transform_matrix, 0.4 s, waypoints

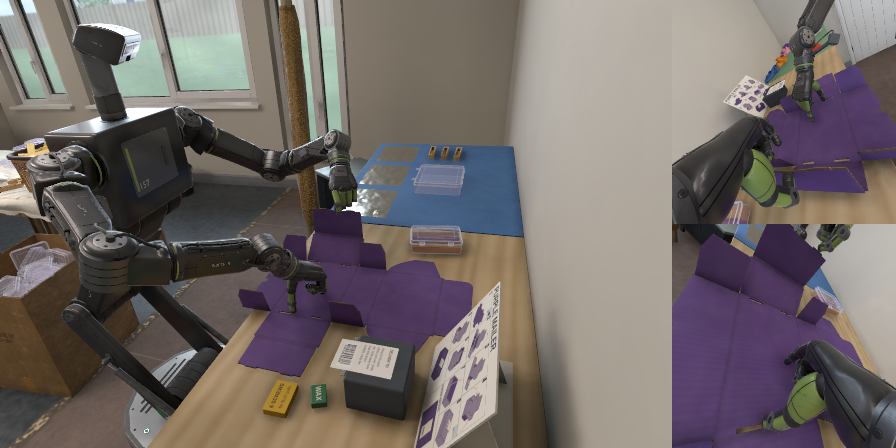R 528 -60 16, 1 1 -100, 46 89 1, 57, tips 15 -3 124, 15 93 126, 6 44 73, -10 40 65, -21 40 59. L 539 176 139, 4 -22 -98, -40 89 -21, 26, tips 16 -18 107, 17 -75 108, 6 -43 75, -10 -40 66, -22 -39 60. Base. Camera 904 -820 658, -31 83 -46, 95 31 -8
right matrix: -0.885 0.465 0.008 0.528 0.465 0.885 0.011 -0.060 -0.002 0.013 -1.000 0.016; gripper: 0.057; thumb: 0.015 -0.003 0.124; index: 0.015 0.093 0.126; middle: 0.006 0.044 0.073; ring: -0.010 0.040 0.065; little: -0.021 0.040 0.059
left matrix: -0.918 -0.395 0.038 0.539 -0.394 0.893 -0.217 0.176 0.052 -0.214 -0.975 0.139; gripper: 0.026; thumb: 0.016 -0.018 0.107; index: 0.017 -0.075 0.108; middle: 0.006 -0.043 0.075; ring: -0.010 -0.040 0.066; little: -0.022 -0.039 0.060
base: 0.000 0.000 0.000

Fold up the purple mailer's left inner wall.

right matrix: -0.886 0.465 -0.005 0.525 0.464 0.886 0.013 -0.063 0.010 0.009 -1.000 0.001; gripper: 0.055; thumb: 0.015 -0.001 0.124; index: 0.015 0.094 0.126; middle: 0.006 0.044 0.072; ring: -0.010 0.040 0.063; little: -0.021 0.040 0.058
left matrix: -0.918 -0.395 0.034 0.539 -0.364 0.805 -0.468 0.087 0.157 -0.442 -0.883 0.149; thumb: 0.017 -0.019 0.106; middle: 0.006 -0.044 0.075; little: -0.021 -0.039 0.060
base: 0.000 0.000 -0.001
